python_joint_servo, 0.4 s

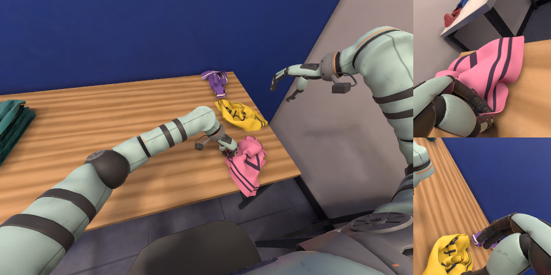R joints 18 75 19 116 115 -89 26, 458 -362 1064, 15 9 -99, 85 49 17, 46, tips 12 10 105, 18 68 105, 3 69 105. L joints 75 2 -62 63 110 -77 -31, 403 -195 832, -1 -2 -100, 44 90 -2, 0, tips 13 -37 102, 18 -46 104, 4 -45 104. Torso joints 224. Base. Head -15 45. Camera 147 -24 1339, 57 -18 -80, -26 -97 4
right.servo_j([0.321, 1.312, 0.331, 2.021, 2.002, -1.550, 0.446])
right.gripper.move(0.046)
right.move_thumb(0.012, 0.010, 0.105)
right.move_index(0.018, 0.068, 0.105)
right.move_middle(0.003, 0.069, 0.105)
left.servo_j([1.307, 0.026, -1.084, 1.091, 1.913, -1.340, -0.542])
left.gripper.move(0.000)
left.move_thumb(0.013, -0.037, 0.102)
left.move_index(0.018, -0.046, 0.104)
left.move_middle(0.004, -0.045, 0.104)
torso.move(0.224)
base.move(0.000, 0.000, 0.000)
head.move(-0.262, 0.786)

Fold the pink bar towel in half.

right.move_thumb(0.013, 0.010, 0.105)
right.move_middle(0.004, 0.069, 0.105)
left.servo_j([1.299, 0.067, -1.066, 1.154, 1.915, -1.325, -0.502])
left.move_thumb(0.015, -0.049, 0.097)
left.move_index(0.017, -0.035, 0.101)
left.move_middle(0.004, -0.042, 0.103)
head.move(-0.260, 0.785)
